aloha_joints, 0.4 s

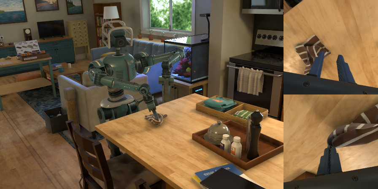R joints 98 25 -109 70 108 -58 -13, 606 -95 85, 20 28 -94, -82 58 0, 2. L joints 109 44 -104 113 100 -75 25, 435 136 148, 10 -14 -98, 66 75 -4, 30. Torso joints 459. Base. Camera 1922 -1151 843, -77 55 -33, 60 80 -5
[1.904, 0.773, -1.812, 1.964, 1.754, -1.304, 0.444, 0.27, 1.718, 0.429, -1.911, 1.230, 1.878, -1.017, -0.234, 0.02, 0.459, 0.000, 0.000, 0.000]

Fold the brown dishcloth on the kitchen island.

[1.920, 0.691, -1.850, 1.982, 1.718, -1.280, 0.813, 0.27, 1.718, 0.429, -1.911, 1.231, 1.878, -1.017, -0.233, 0.05, 0.459, 0.000, 0.000, 0.000]
